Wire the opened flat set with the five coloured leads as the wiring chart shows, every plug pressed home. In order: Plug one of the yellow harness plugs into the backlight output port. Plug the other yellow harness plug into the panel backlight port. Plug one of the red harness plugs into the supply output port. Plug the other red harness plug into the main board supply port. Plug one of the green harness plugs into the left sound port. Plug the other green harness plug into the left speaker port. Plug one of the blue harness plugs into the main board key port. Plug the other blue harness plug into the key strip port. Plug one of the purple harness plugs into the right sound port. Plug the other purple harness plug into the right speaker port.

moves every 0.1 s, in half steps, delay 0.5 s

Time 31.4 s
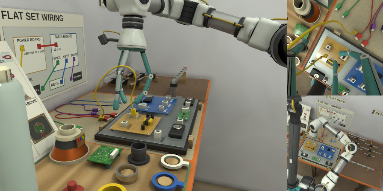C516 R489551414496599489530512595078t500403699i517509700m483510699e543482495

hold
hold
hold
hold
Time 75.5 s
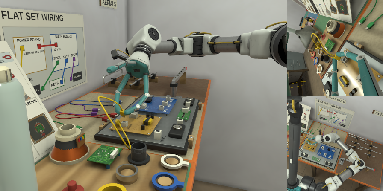C516 R485555402476562425519579559094t500362677i510504701m490505701e563519521

hold
hold
hold
hold
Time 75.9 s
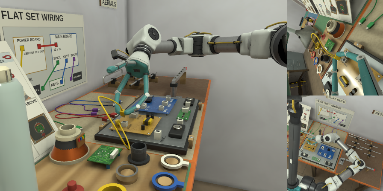C516 R485555402476562425519579559094t500362677i510504701m490505701e563519521

hold
hold
hold
hold
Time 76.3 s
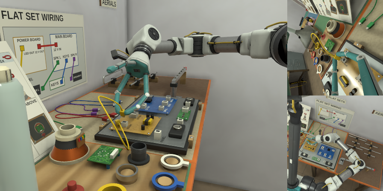C516 R485555402476562425519579559094t500362677i510504701m490505701e563519521

hold
hold
hold
R500506498499502498500
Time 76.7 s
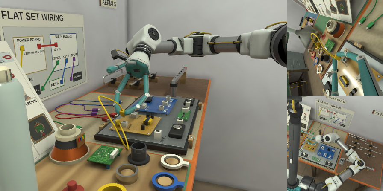C516 R485555402476562425519579559094t500362677i510504701m490505701e563519521

R502514499499506496500
R503518497
R503518497
R501514494
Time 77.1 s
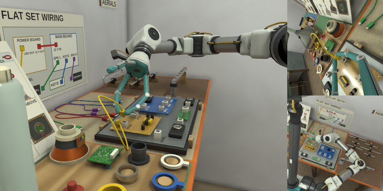C516 R485555402476562425519579559094t500362677i510504701m490505701e563519521

R501514494502500499500
R501506496514500495500e482472491
R502498499527500491500
R502494500538500487500
